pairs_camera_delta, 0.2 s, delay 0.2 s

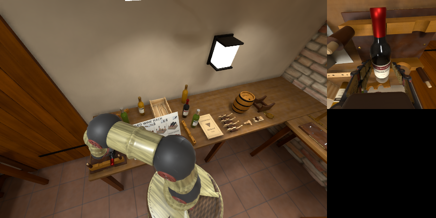R -413 298 1000, -16 19 97, -96 21 -20, 68. Base. Camera 1866, 1 -65 -76

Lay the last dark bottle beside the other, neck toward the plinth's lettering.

position x=+5 y=-74 z=-58 rotation rx=+1.8 ry=+2.1 rz=+2.5 | base forward=+0 left=+0 turn_left=+0.0
